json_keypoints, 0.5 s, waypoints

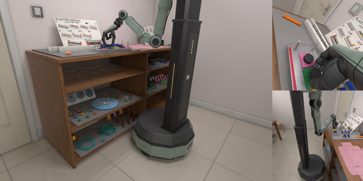R 437 285 946, 0 0 -100, 75 66 0, 31, tips 20 31 149, 31 81 150, 8 82 150, -14 51 67. Base. Camera -679 1173 1045, 62 -70 -35, -74 -67 2
{"arm": {"points": [436.4, 285.0, 1066.4, 417.5, 267.9, 946.4, 455.6, 301.5, 946.4], "thumb": [19.8, 31.3, 148.8], "index": [31.1, 80.8, 149.5], "middle": [8.1, 81.6, 149.9], "ring": [-13.7, 51.5, 67.4]}, "base": [0.0, 0.0, 0.000]}

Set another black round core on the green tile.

{"arm": {"points": [435.8, 284.8, 1056.3, 422.6, 272.8, 936.3, 449.8, 296.7, 936.4], "thumb": [20.7, 43.9, 145.8], "index": [30.1, 74.9, 148.0], "middle": [8.1, 75.4, 148.0], "ring": [-13.6, 50.7, 68.0]}}
